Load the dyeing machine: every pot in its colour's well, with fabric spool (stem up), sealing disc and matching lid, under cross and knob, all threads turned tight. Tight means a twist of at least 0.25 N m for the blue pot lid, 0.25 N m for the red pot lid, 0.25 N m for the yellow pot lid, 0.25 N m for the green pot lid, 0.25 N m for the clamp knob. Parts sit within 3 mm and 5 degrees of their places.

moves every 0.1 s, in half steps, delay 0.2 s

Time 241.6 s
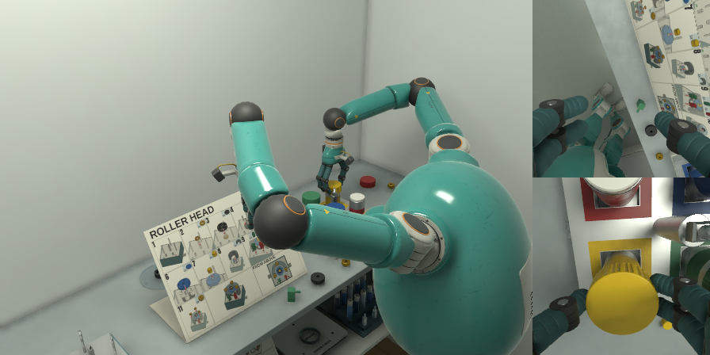C528 R547711637498600501424499435049t500466645i512531646m488533646e618642657 L486662509500600499469501595056t500537645i512464646m488464646e503623439

R498500501500510500500
hold
hold
R499500503501502502500t500516496i500488498m500487498
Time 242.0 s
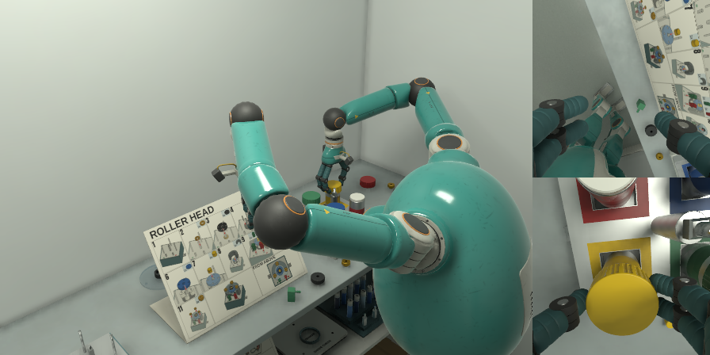C528 R547711637498600501421499438049t500466645i512531646m488533646e618642657 L486662509500600499469501595056t500537645i512464646m488464646e503623439

R499500503501498502500t500506499i500496499m500496499
R498502501502498499500t500499500i500501500m500501500
R498498501t500498500i500502500m500502500
R499480503500502500500t500497500i500503500m500503500
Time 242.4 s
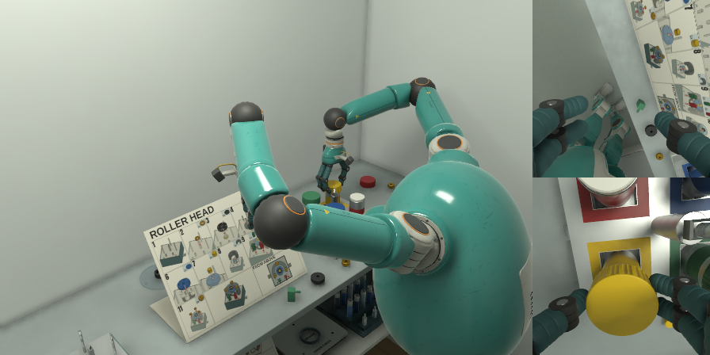C528 R547711637498600501423499437051t500465645i512531646m488534646e618642657 L486662509500600499469501595056t500537645i512464646m488464646e503623439

R501462506t500496500i500504500m500504500
R520456528500504500500t500495500i500507500m500505500
R539460552499506498500t500497500
R552470572t500494500i500509500m500507500
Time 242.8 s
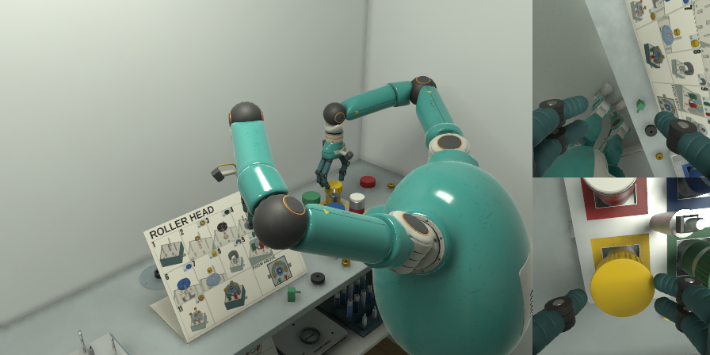C528 R548705640498600501421499438060t500460645i512536646m488538647e622641656 L486662509500600499469501595056t500537645i512464646m488464646e503623439

R558480582500498500500t500495500
R561492583499496498500
R561500583499496498500
R561512583
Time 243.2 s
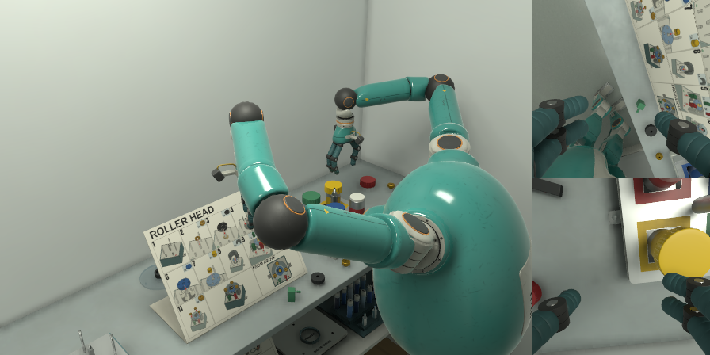C528 R561700656498600501421499438072t500455645i512544646m488544647e636640655 L486662509500600499469500595056t500537645i512464646m488464646e503623439

R560524581500498500500
R559538580500496500500
R555546577499496498500
R552552572
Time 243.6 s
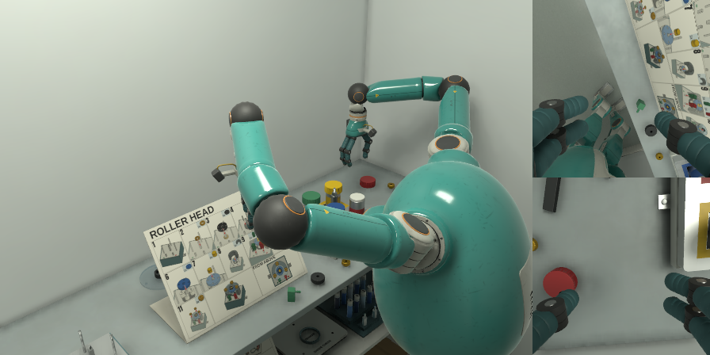C528 R574705674499600500423499436073t500454645i512545646m488545647e645640652 L486662509500600499469500595056t500537645i512464646m488464646e503623439

R551558570500498500500
R549564565500496500500
R542570557
R527566538
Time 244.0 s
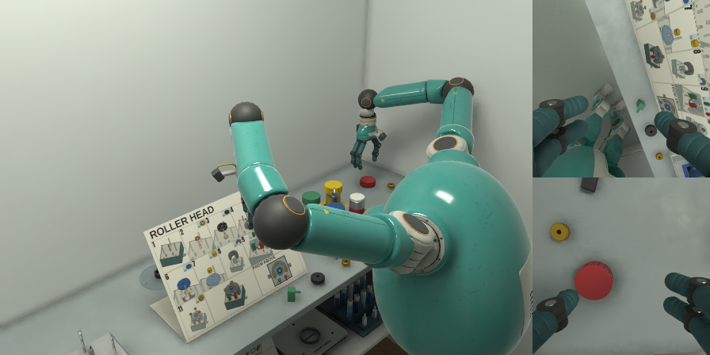C528 R585718690500600499424499435073t500454645i512545646m488545647e647642652 L486662509500600499469500595056t500537645i512464646m488464646e503623439

R514552517
R506528506
hold
R500500500
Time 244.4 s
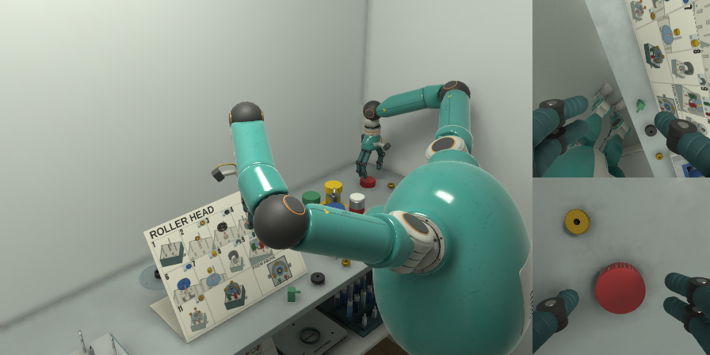C528 R589729695500600499425499434073t500454645i512545646m488545647e645645654 L486662509500600499469501595056t500537645i512464646m488464646e503623439

hold
R498502501
R492512507502498499500
R489524513503498501500
R489534513
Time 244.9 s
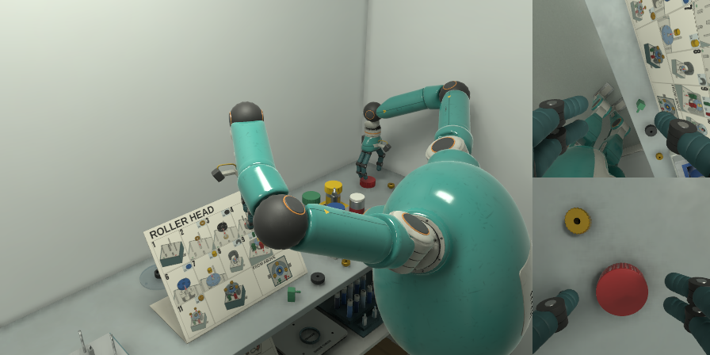C528 R588730696500600500425500434073t500454645i512545646m488545647e644646654 L486662509500600499469501595056t500537645i512464646m488464646e503623439

R493538508t500505500i500495500m500496500
R497536504t500512500i500487500m500488500
R501528502t500512500m500488500
R500516500t500511500i500489500m500488500
